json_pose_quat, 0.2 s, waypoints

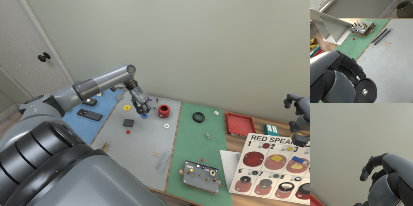R 591 -180 1164, 49 0 -87, 82 34 46, 26, tips 17 17 108, 27 75 109, 6 44 74, -13 40 67. L 449 378 946, -1 0 -100, 1 100 0, 46, tips 17 -15 124, 26 -78 125, 6 -78 124, -14 -43 56. Base. Camera 115 45 1515, 55 38 -74, 57 -82 0
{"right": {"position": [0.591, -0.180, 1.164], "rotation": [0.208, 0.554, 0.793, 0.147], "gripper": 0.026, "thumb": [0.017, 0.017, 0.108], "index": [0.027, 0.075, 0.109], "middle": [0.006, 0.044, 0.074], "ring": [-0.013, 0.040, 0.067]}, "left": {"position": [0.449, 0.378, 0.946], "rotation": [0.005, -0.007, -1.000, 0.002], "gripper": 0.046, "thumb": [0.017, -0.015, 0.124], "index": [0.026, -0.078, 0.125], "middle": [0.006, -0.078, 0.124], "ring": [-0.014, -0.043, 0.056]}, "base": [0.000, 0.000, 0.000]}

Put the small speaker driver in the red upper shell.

{"right": {"index": [0.026, 0.075, 0.109], "middle": [0.006, 0.044, 0.075], "ring": [-0.013, 0.040, 0.066]}, "left": {"position": [0.499, 0.346, 0.945], "rotation": [-0.001, 0.054, -0.999, 0.004], "gripper": 0.031, "thumb": [0.018, -0.025, 0.123], "index": [0.025, -0.073, 0.124], "middle": [0.006, -0.073, 0.123], "ring": [-0.013, -0.043, 0.056]}}
